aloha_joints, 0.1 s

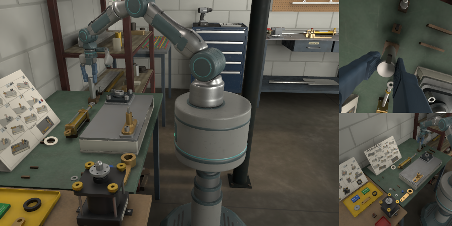R joints 24 50 71 0 59 -116, 654 -273 953, -1 0 -100, -100 -4 1, 31. Torso joints 207. Base. Camera 69 1198 1441, 10 -91 -41, -99 -11 0
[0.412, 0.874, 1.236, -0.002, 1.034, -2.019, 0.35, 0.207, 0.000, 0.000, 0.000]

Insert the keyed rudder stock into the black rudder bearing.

[0.412, 0.873, 1.240, -0.003, 1.029, -2.019, 0.00, 0.207, 0.000, 0.000, 0.000]
